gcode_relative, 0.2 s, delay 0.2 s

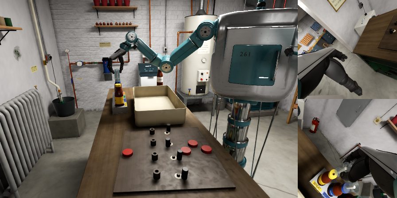R 185 -734 269, 0 0 -100, 66 -75 0, 27, tips 15 27 124, 24 69 125, 6 69 125. L 436 130 260, 0 0 -100, -100 0 0, 96, tips 15 12 123, 21 -106 124, 4 -106 125. Base. Camera 1066 -166 453, -87 -35 -34, -37 93 -1

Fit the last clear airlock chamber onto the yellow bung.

T1 G91 G1 X1.6 Y3.4 Z-3.1 A0.0 B0.0 C0.0 S12.1
